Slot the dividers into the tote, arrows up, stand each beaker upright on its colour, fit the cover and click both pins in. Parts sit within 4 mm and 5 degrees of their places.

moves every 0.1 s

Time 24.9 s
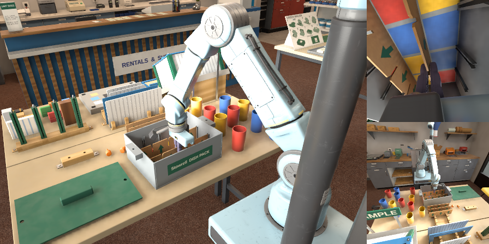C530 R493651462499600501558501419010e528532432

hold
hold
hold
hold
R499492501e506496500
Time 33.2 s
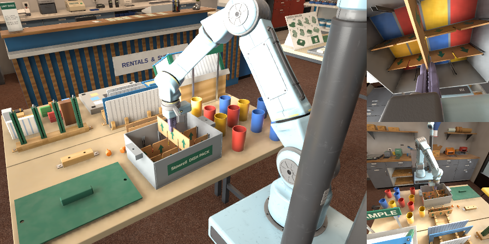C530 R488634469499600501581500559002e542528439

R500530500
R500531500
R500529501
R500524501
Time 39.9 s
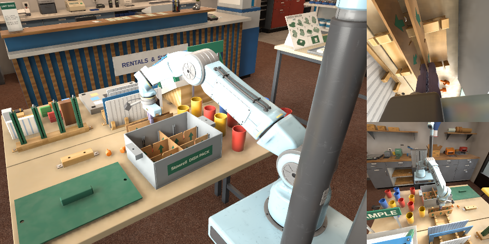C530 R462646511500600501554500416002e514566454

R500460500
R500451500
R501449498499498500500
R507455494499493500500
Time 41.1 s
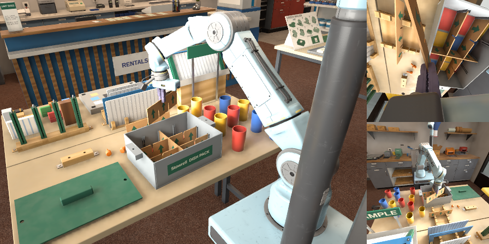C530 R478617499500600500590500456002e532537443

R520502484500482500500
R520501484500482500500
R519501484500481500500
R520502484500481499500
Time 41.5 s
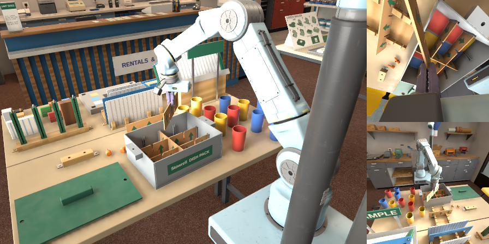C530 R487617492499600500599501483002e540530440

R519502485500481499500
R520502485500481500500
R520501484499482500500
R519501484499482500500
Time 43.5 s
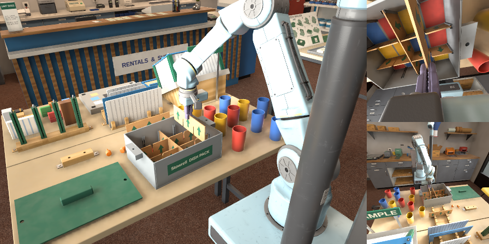C530 R503626479498600502584501554002e553523437

R500507500500494500500
R500510501
R500514500
R500522500500500500500
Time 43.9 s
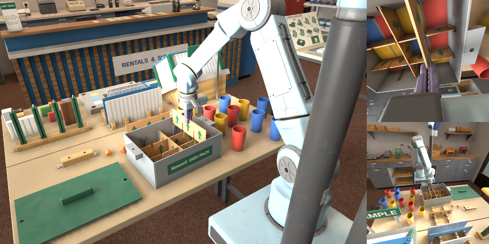C530 R503630479498600501581501559002e552525439

R500528500
R500530500
R500530500
R500527500
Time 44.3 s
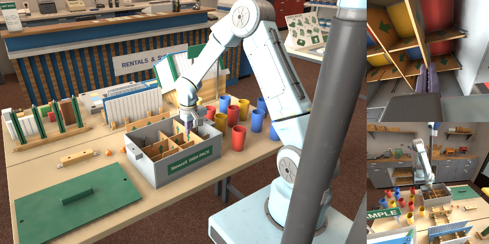C530 R503642479498600501581501559002e547531445

R500521500
R500516500
R500511500
R500506500
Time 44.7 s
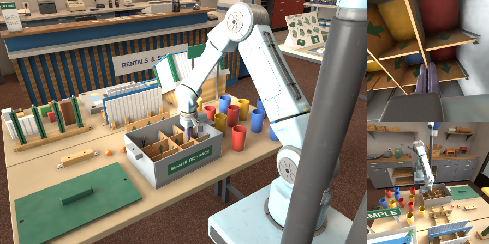C530 R503649479498600501581501559002e545534448

hold
hold
R500501500501500500510
R500501500501500500507
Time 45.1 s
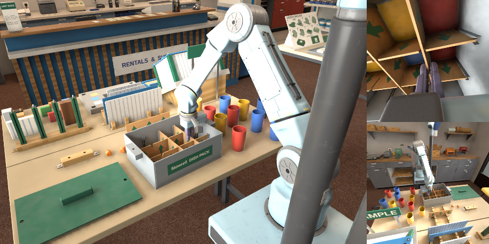C530 R503650479499600501581500559012e544534448

hold
hold
hold
hold
R499492500
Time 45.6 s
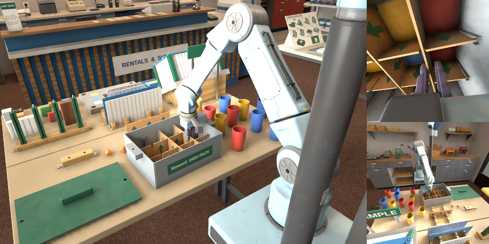C530 R503650479499600502581500559013e544534448

R499484499
R499476499500505501500
R499471500499510501500
R498469501500514500500
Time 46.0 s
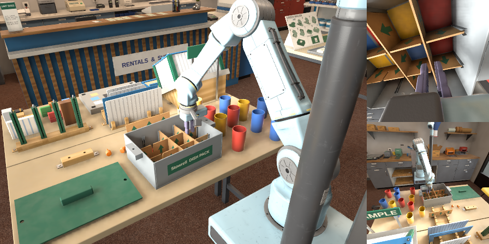C530 R503642479498600502584501555013e547529443

R497471502500517500500
R493478505499518501500
R489485511499518501500
R483493516500518500500
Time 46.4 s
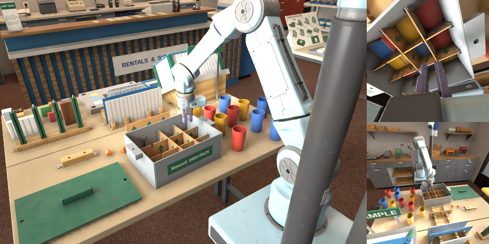C530 R501631481498600501595502532013e547526439

R478497519500517500503
R477499521500517500500
R477500522500518501500
R477501521500518501500
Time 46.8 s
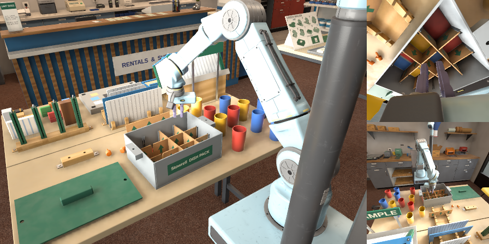C530 R490629490498600502600502502016e539532442

R477500521500518500500
R477500521500517500500
R476500521500518501500e484520512
R477501521500518501500
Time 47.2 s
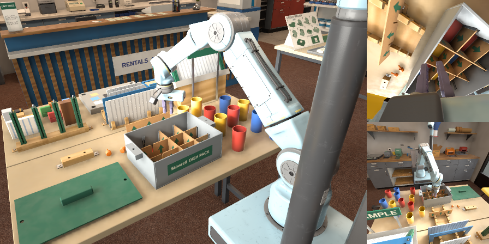C530 R480629500498600502597502474016e531540447

R476500521500517501503
R476500521501517501500
R477500521501518500500
R477500521500518500500
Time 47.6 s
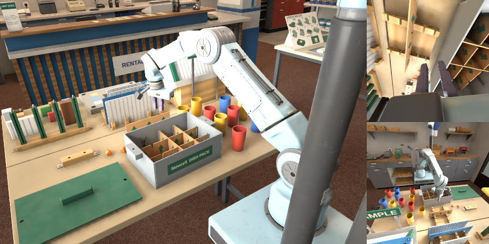C530 R470629508498600503588503453019e522551450

R477502521500518501500
R481507519500518501500
R484512515500517501500
R488518511500517501500
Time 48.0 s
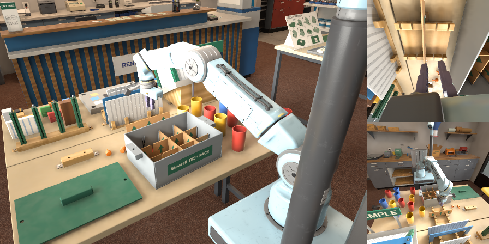C530 R460632517498600502569503428019e514566455

R492521508500515500500
R495518504500512500500
R497513502500508501500
R499506501
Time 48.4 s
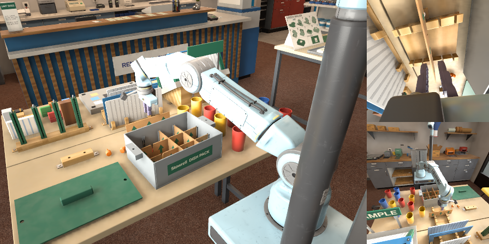C530 R458640519498600503555503416019e511574456

hold
hold
hold
R500506500
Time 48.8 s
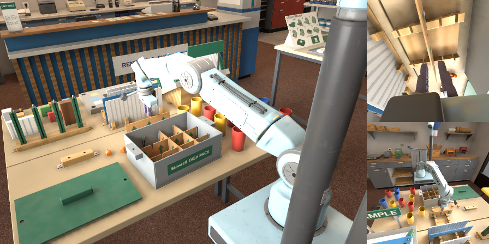C530 R458640519497600503554504416019e511574457

R501512501
R501517501
R500519500
R500517499
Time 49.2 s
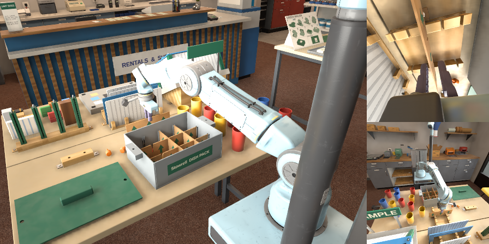C530 R458648519498600503554503416019e511577457

R500512499
R501506499
hold
hold
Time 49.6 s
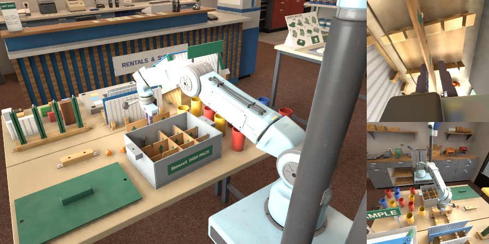C530 R458650519498600503554504416019e511577458

R500499500501500499481
hold
R500500500500500500500
hold
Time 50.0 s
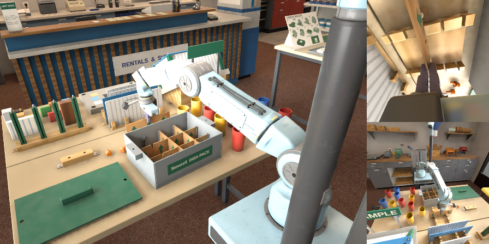C530 R458650519498600503554504416003e511577457

hold
hold
hold
hold
R499493501
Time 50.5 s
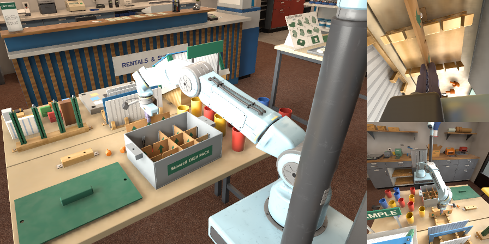C530 R458650518499600503554503416002e511578457

R499483501
R500469501
R500458500
R501449499
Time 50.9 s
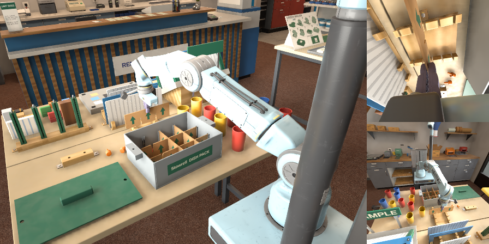C530 R458635518498600503554504416002e512572456

R501447496500499500500
R504454488500493500500
R505464479499488500500
R506478473499484499500
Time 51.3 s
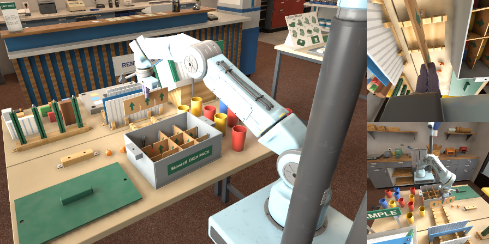C530 R460618514497600503562504422002e515560451

R506493471500482499500
R506501470500481499500e514469485
R507501470500481499500e514473486
R507501471499481499500
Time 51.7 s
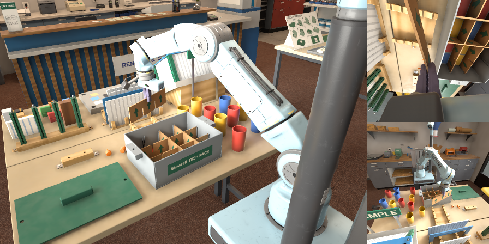C530 R463616499498600502584503445002e520546444

R506502470499481499500
R507502470499481499500
R507502470499481500500
R507502470500481500500
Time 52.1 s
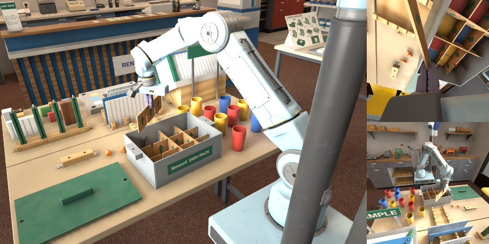C530 R466617487498600501595502469002e525537438

R506502470500481499500
R506501470500481499500
R506501470499481499500
R507501470499482499500
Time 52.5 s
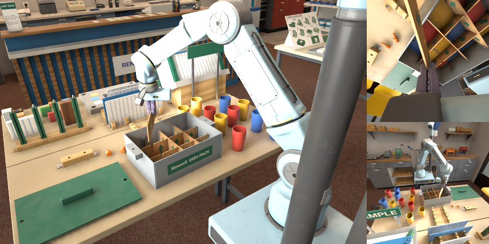C530 R469618472499600501600501501002e530530432

R507502471500482499500
R506502471500481499500
R506502473499483499500
R504502480499487500500
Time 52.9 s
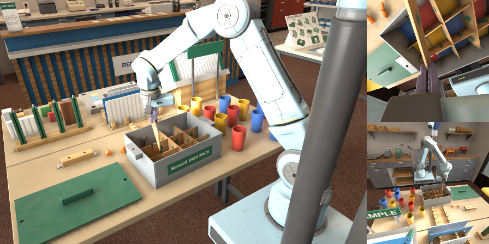C530 R472619461500600500597500525002e533526427

R503500487500492500500
R502500494500496500500
hold
hold
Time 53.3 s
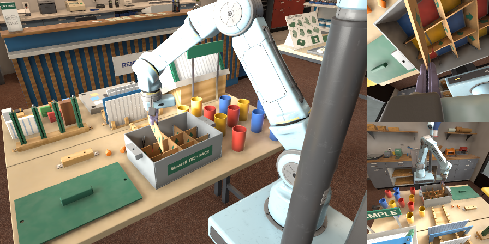C530 R473619458500600500594500533002e535524426

hold
R499507500500499500500
R499514500500498500500
R500516501500494500500
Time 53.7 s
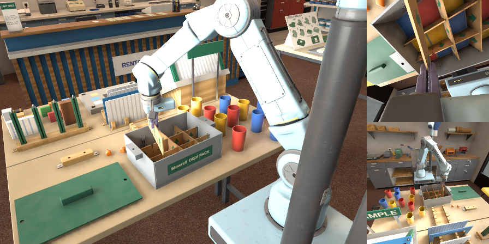C530 R472623458500600500594500535002e533526427

R500512500500490500500
R500509500500486500500
R500507500500485500500
R500506500500487500500
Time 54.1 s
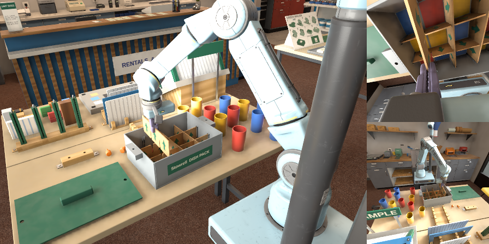C530 R473627458500600500584500554002e533527429

R500506500500491500500
R500509500
R500513500500499500500
R500520500
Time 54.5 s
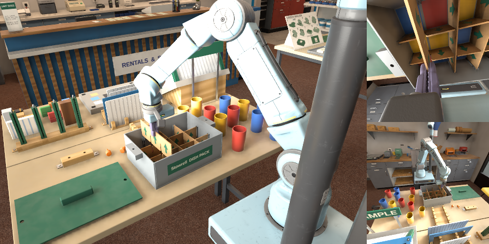C530 R473632458500600500581500559002e531529431

R500527500e492511511
R500531500
R500532500
R500529500
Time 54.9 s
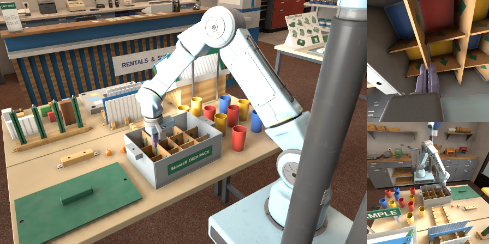C530 R473644458500600500581500559002e527534436

R500525500
R500518500
R499512501
R499506501
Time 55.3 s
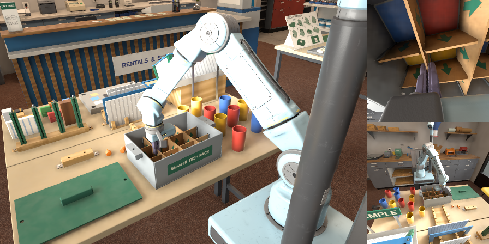C530 R473650458500600500581500559002e524538438

hold
hold
R499503501500500500510
R499503501500500500507
hold
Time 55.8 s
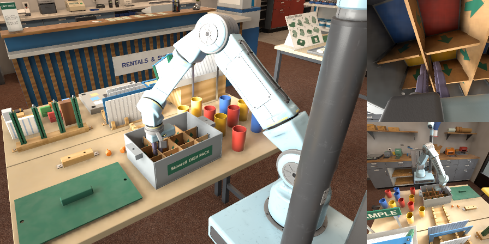C530 R473651458500600500581500559011e523539438

hold
hold
hold
R500492499
